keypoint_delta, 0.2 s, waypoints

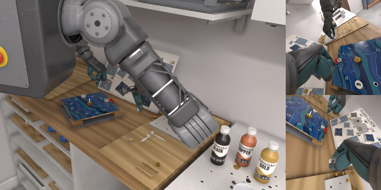R 19 548 964, 19 98 6, -29 0 96, 7, tips 15 32 124, 15 63 125, 7 44 63, -10 43 55. L -193 519 1126, 6 100 -3, -90 7 43, 0, tips 21 -44 80, 18 -45 124, 7 -44 74, -10 -40 66. Base. Camera 1522, 3 45 89, 100 -6 0

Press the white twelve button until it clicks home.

R451501504498500500508500488t501510497i501490497m500500500r500500500 L499501504489499506488501503t500500500i500498501m500500500r500500501 B500500500
